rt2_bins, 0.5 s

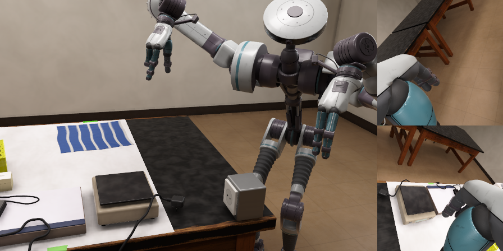R 607 -360 366, 1 -2 -100, 100 1 1, 77, tips 22 -11 153, 21 119 156, 8 54 93. L 762 254 303, 0 0 -100, -100 0 0, 119, tips 22 14 152, 30 -130 154, 6 -130 154. Camera 1768 358 693, -83 -42 -36, -47 88 4

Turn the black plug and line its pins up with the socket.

0 172 186 80 98 118 149 149 128 142 128 128 116 128 128 128 128 128 127 128 128 128 128 0 128 128 128 128 128 128 128 128 128
